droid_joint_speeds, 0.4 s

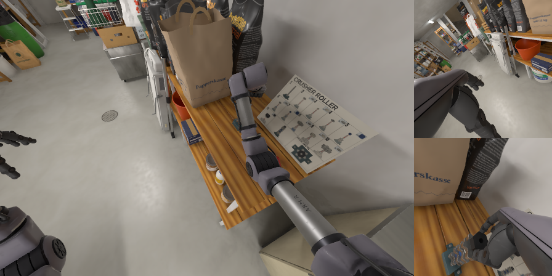R joints 54 8 71 -21 -97 39, 662 -418 204, 1 0 -100, 61 -79 0, 17, tips 15 24 124, 22 69 125, 5 45 62, -12 43 56, -28 40 51. L joints 54 27 96 28 -113 3, 593 424 310, 0 0 -100, -100 0 0, 96, tips 15 12 123, 26 -105 124, 5 -106 125, -16 -106 122, -40 -102 103. Torso joints 801. Base. Camera 226 -25 682, 52 -20 -83, -36 -93 0

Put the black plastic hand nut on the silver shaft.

[0.42, -0.16, -0.94, -0.57, -0.32, 1.40, 0.98, 0.000, 0.000, 0.000, 0.000, 0.000, 0.000, 0.000, 0.000, 0.000, 0.000, 0.000, 0.000, 0.000, 0.000, 0.000, 0.00, 0.00, 0.00, 0.00, 0.00, 0.00, 0.00, 0.000, 0.000, 0.000, 0.000, 0.000, 0.000, 0.000, 0.000, 0.000, 0.000, 0.000, 0.000, 0.000, 0.000, 0.000, 0.000, 0.000, 0.000, 0.000]
